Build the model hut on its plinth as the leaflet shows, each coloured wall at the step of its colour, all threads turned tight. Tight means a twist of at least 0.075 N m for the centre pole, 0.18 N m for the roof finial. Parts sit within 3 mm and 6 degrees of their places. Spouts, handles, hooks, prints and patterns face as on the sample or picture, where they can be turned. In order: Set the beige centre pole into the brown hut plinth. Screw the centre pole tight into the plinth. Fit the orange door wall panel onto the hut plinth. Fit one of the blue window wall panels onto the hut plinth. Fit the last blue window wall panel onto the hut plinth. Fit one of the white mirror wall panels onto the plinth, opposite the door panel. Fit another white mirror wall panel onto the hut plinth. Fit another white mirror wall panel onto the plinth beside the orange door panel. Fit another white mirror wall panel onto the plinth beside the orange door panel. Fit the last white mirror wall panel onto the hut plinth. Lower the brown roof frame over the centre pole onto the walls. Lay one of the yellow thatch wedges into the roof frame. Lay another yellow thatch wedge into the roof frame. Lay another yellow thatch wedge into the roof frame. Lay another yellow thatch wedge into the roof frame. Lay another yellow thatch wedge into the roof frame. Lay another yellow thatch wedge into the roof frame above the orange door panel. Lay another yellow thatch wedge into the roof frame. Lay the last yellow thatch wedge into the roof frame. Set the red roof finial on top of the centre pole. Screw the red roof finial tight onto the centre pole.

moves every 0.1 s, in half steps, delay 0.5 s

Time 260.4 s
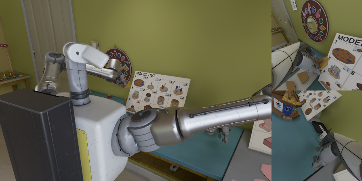C519 R604645470500600500493500600008t517533622i518568624m507547580r489544571e594551369 L479609594543588520541501409000t518459622i520437624m507451568r489453561e382553537

L537504386497512501500
L536504388497512501500
L536506388498512499500
L538506388498512499500e576492502
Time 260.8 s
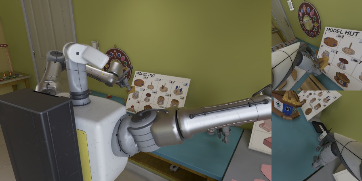C519 R604645470500600500493500600008t517533622i518568624m507547580r489544571e594552369 L488610570544588517533501406000t518459622i520437624m507451568r489453561e386552537

L538506388497512501500e584488496
L536510388497512501500e592494493
L532520393500510500500e594502491
L523542423500508500500
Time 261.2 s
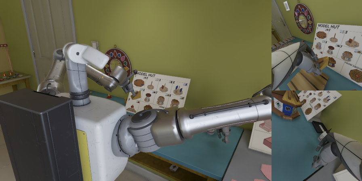C519 R604645470500600500493500600008t517533622i518568624m507547580r489544571e594552369 L496611546546588512525500403000t518459622i520437624m507451568r489453561e396550538

L513562458498506499500e553558506
L502560484e528570512
L498544495e513562511
L496522499
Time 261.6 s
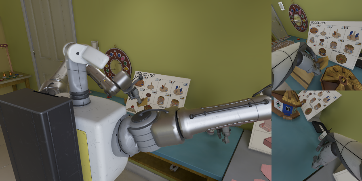C519 R604645470500600500493500600008t517533622i518568624m507547580r489544571e594552369 L504613522546588508517500402000t518459622i520437624m507451568r489453561e413548538

hold
L498498499
L498498499
hold
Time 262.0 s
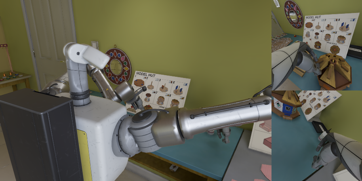C519 R604645470500600500493500600008t517533622i518568624m507547580r489544571e594552369 L508623510547588506513500401000t518459622i520437624m507451568r489453561e426557539

L498500499500496500500e502522505
L496500499501494498500e504542506
L497502497501492496500e505554508
L499504497501492496500e509554505
